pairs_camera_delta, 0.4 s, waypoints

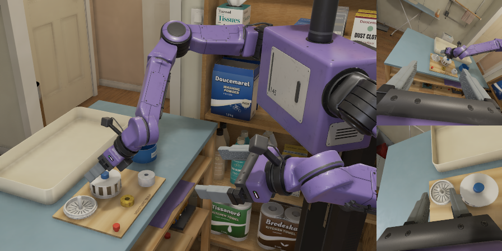R -267 135 1168, -71 58 41, 29 -28 91, 44. L 52 89 786, -79 3 61, 45 -64 62, 94. Base. Camera 805, 2 -89 -46

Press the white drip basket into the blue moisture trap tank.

R: position x=-15 y=+32 z=+8 rotation rx=+11.0 ry=-10.6 rz=-1.3 | L: position x=+0 y=+0 z=+0 | base forward=+0 left=+0 turn_left=+0.0
